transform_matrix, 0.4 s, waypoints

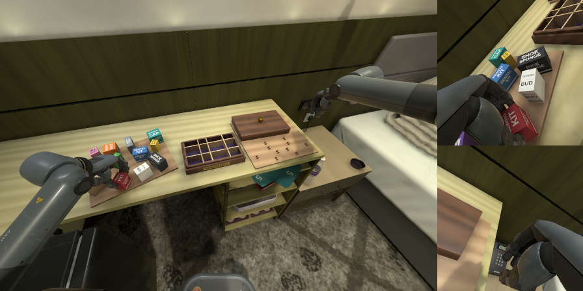R 729 -419 141, -1 1 -100, 100 0 -1, 13, tips 17 32 124, 25 62 125, 6 62 124, -13 40 66. L 437 366 58, -1 0 -100, -99 10 1, 43, tips 17 -17 124, 26 -77 125, 6 -76 125, -13 -40 67. Base. Camera 130 1 560, 69 1 -73, 2 -100 0
right matrix: -0.001 1.000 -0.009 0.729 1.000 0.001 0.009 -0.419 0.009 -0.009 -1.000 0.141; gripper: 0.013; thumb: 0.017 0.032 0.124; index: 0.025 0.062 0.125; middle: 0.006 0.062 0.124; ring: -0.013 0.040 0.066
left matrix: -0.104 -0.995 -0.006 0.437 -0.995 0.104 0.000 0.366 0.001 0.006 -1.000 0.058; gripper: 0.043; thumb: 0.017 -0.017 0.124; index: 0.026 -0.077 0.125; middle: 0.006 -0.076 0.125; ring: -0.013 -0.040 0.067
base: 0.000 0.000 0.000

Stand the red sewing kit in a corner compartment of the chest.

right matrix: -0.001 1.000 -0.009 0.729 1.000 0.001 0.009 -0.419 0.010 -0.009 -1.000 0.141; ring: -0.013 0.040 0.067
left matrix: -0.104 -0.995 -0.006 0.437 -0.995 0.104 0.000 0.366 0.001 0.006 -1.000 0.059; gripper: 0.026; thumb: 0.017 -0.024 0.123; index: 0.026 -0.073 0.124; middle: 0.006 -0.074 0.124; ring: -0.013 -0.040 0.064
